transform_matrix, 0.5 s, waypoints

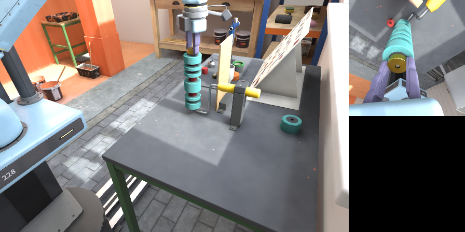R 492 434 237, 0 0 -100, 82 -57 0, 30. Camera 759 -153 452, -42 70 -58, 87 48 -5
matrix: 0.569 0.822 0.000 0.492 0.822 -0.569 0.001 0.434 0.000 0.000 -1.000 0.237; gripper: 0.030

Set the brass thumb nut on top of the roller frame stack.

matrix: 0.930 0.368 0.002 0.484 0.368 -0.930 -0.009 0.427 -0.001 0.009 -1.000 0.237; gripper: 0.041
